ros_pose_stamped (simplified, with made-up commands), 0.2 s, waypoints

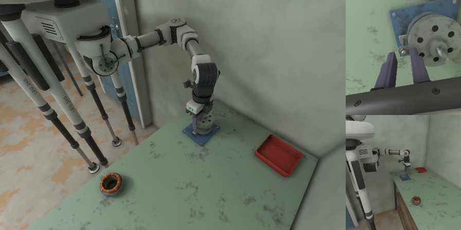R 656 30 120, 1 0 -100, 29 96 0, 22. Base. Camera 751 -406 624, -29 61 -74, 90 44 1
pose: {position: {x: 0.6558, y: 0.0297, z: 0.1204}, orientation: {x: 0.146, y: 0.989, z: 0.002, w: 0.003}}
gripper: {position: 0.0223}
base: {forward: 0.0000, left: 0.0000, turn_left: 0.000}

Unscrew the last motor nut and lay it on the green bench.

pose: {position: {x: 0.6550, y: 0.0303, z: 0.1103}, orientation: {x: 0.146, y: 0.989, z: 0.003, w: 0.003}}
gripper: {position: 0.0162}
base: {forward: 0.0001, left: -0.0001, turn_left: 0.000}
